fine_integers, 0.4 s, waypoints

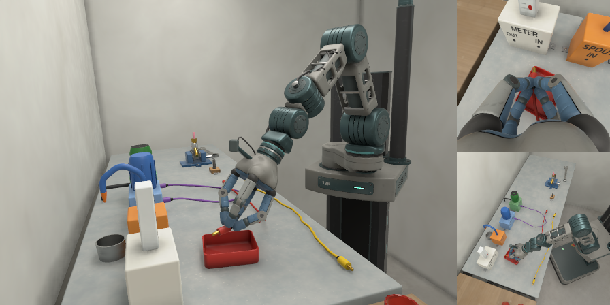R 693 -40 94, 62 -24 -74, -75 -46 -48, 6, tips 0 -9 158, 10 0 158, 0 15 157, -16 0 156. Base. Camera 1236 365 391, -79 -58 -21, -58 81 -6
69340,-3958,9384,-23412,15326,-10467,560,0,-928,15804,1050,0,15826,0,1532,15655,-1576,0,15618,0,0,0

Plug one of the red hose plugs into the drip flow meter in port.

74566,-5232,7217,-22122,18306,-10923,0,0,-238,15505,64,0,15311,0,976,15405,-1032,0,15376,0,0,2
